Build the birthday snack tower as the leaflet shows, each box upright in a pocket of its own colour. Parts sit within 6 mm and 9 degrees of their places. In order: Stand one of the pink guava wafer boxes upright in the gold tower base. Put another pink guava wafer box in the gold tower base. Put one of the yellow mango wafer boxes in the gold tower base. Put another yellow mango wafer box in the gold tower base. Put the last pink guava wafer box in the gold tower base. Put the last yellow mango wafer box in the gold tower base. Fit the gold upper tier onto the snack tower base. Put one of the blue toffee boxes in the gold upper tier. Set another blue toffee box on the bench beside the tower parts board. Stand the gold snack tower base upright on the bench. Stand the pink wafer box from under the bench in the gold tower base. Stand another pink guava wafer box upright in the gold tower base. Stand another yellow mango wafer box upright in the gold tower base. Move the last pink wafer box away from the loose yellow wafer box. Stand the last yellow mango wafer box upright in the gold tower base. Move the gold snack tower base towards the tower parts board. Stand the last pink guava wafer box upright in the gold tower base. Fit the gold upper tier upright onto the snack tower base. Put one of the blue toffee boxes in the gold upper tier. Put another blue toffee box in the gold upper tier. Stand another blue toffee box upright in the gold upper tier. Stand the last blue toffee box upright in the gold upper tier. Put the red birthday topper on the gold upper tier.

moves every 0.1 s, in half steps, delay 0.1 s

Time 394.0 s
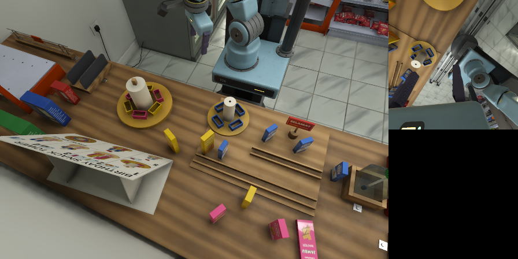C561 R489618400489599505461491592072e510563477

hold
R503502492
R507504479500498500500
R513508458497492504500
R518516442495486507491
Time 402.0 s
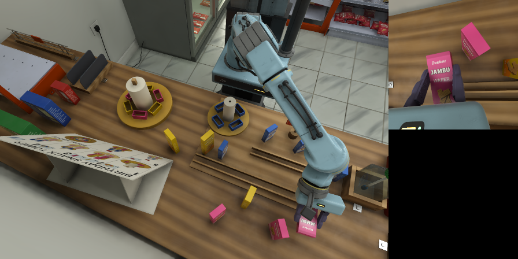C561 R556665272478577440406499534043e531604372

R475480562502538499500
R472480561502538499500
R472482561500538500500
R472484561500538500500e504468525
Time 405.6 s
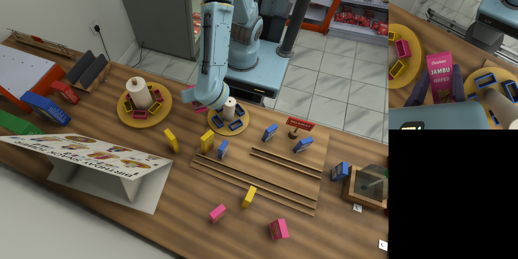C561 R491666383483576563597501525043e511572411

R478570533500516500500
R488560517500508500500
R496542506
R500526500
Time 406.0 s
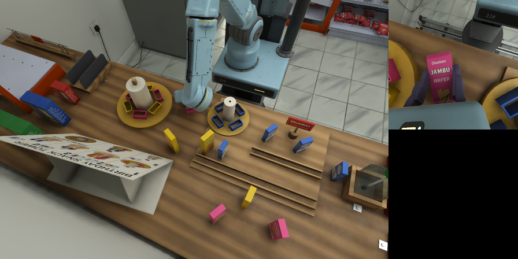C561 R486680391493576565599500511043e503578408

R502514499
R500506500
hold
hold
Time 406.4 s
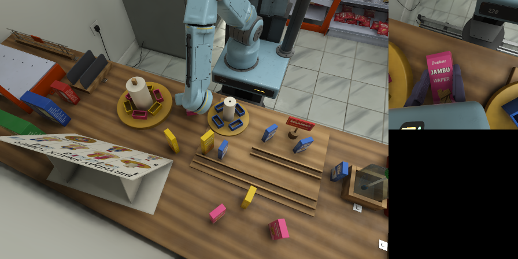C561 R486684391492576564599501511043e502580406

hold
R500502500
R500506500
R500508500
R500508500
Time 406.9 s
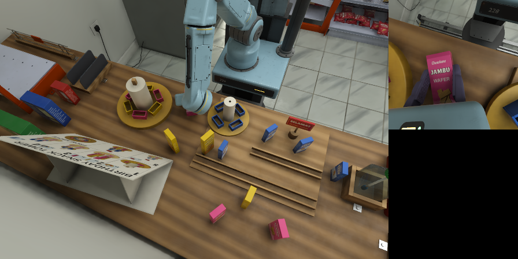C561 R486685391492576564599500511043e501580406

R500506500
R500504500
hold
hold
R500502500500500500511
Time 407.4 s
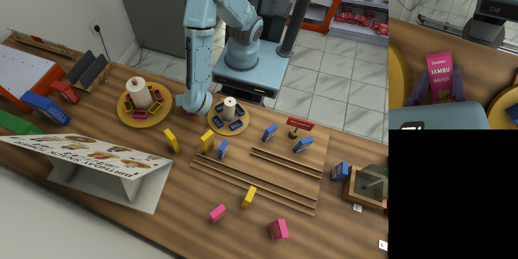C561 R486686391492576565599501511043e501581405

hold
hold
hold
hold
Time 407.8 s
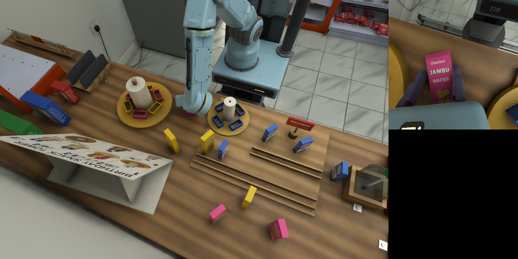C561 R486686391492576565599501511054e501581405

hold
R504488494
R506474486
R505458479500504500500
R504454476500510500500
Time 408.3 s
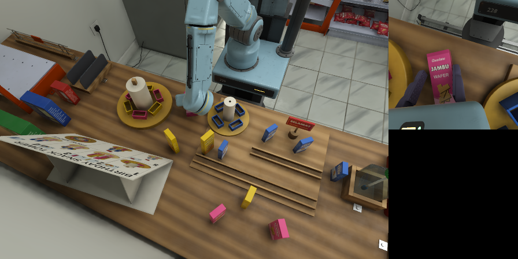C561 R487682389493576565599501511054e502580405

R503464483500522500500
R504478491502532499509
R501488497502536499500e480506505
R502492499502538499500
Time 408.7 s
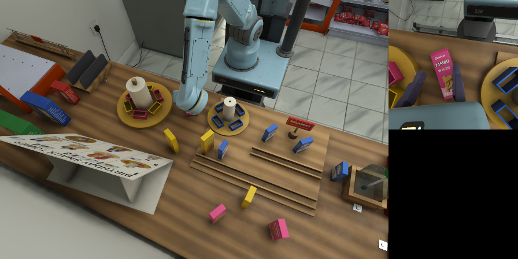C561 R487675386505576565600501492060e503578407

R502494499502536499500
R504492498502536499500
R504492498502536499500
R502492499502536499500
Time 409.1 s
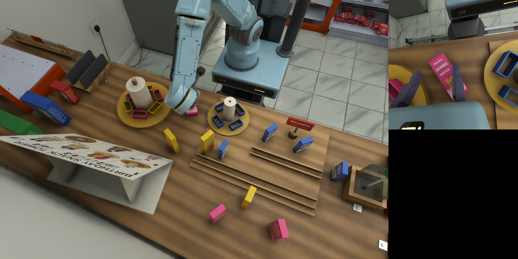C561 R488674386522575562594501465063e499579409

R500494500502536499500
R500494500502536499500
R499492498502538499500
R499492498501538497500
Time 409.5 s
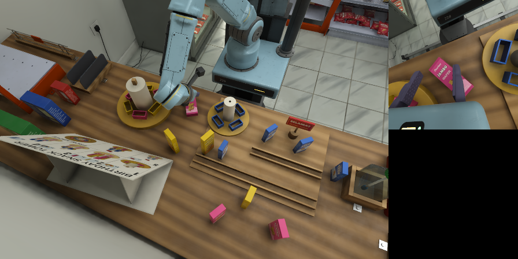C561 R488672386539574555581501441063e497579410

R499494498499536498500
R499494498500536500500
R497494499502536499500
R497494499501536497500
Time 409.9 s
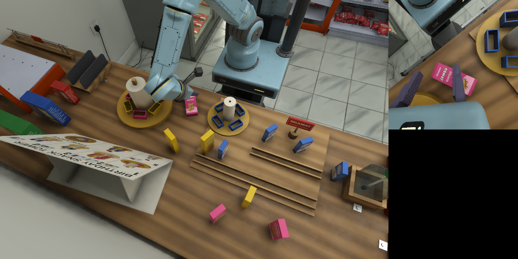C561 R488671385553574542561501421063e495578413

R497494499501536497500
R497494499501536497500
R495496498501536497500
R495496498499538498500
